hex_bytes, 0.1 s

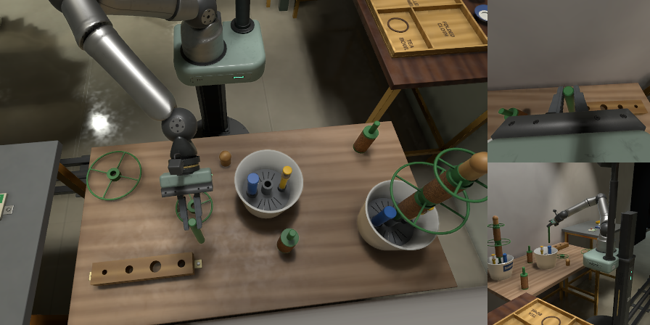R -108 673 184, 11 56 -82, -99 0 -14, 18. Camera 980, 1 89 45, 100 -1 0

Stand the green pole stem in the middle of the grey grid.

8387047548668007BBFFF
